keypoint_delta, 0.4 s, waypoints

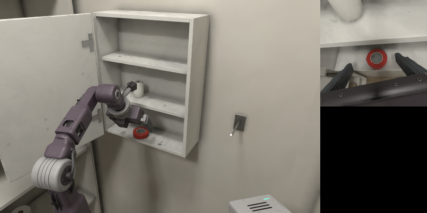R -89 459 788, 20 76 61, 95 0 -32, 110. Camera 515, 0 43 90, 100 -1 0

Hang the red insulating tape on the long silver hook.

R508513508510500496490500502
